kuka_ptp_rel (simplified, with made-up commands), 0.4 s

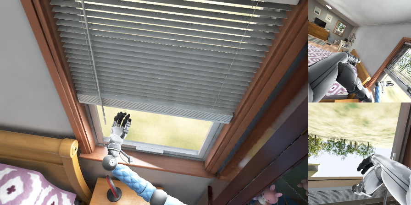R joints 53 27 6 71 -83 -69 -87, 484 -680 1387, -37 -60 71, 41 -79 -45, 44, tips 16 17 123, 26 77 125, 6 78 125, -15 77 121. L joints 111 41 -26 122 90 -88 119, 287 101 1609, 11 -94 -33, -99 -8 -12, 96, tips 17 13 122, 29 -106 124, 6 -107 125, -18 -107 121. Torso joints 473. Camera 326 -73 2229, 4 -66 -75, -99 -13 6

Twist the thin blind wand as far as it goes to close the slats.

R: PTP_REL {A1 5.40, A2 -4.30, A3 -0.67, A4 -4.93, A5 0.19, A6 -1.85, A7 13.83}
R: GRIP(28.2)
R: SET_thumb({thumb_x -0.1, thumb_y 7.0, thumb_z 0.0})
R: SET_index({index_x -1.1, index_y -8.4, index_z 0.1})
R: SET_middle({middle_x 0.0, middle_y -8.4, middle_z 0.0})
R: SET_ring({ring_x 0.4, ring_y -6.8, ring_z 0.0})
